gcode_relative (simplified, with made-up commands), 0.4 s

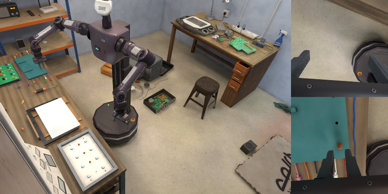R 333 -634 826, 0 0 -100, -97 26 0, 20. L 438 454 898, 0 0 -100, 0 -100 0, 110. Base. Camera 1141 1065 2069, -62 -38 -69, -58 81 7

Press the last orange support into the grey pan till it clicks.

T1 G91 G1 X-1.9 Y-1.3 Z-1.2 A0.0 B0.0 C0.0 S23.0
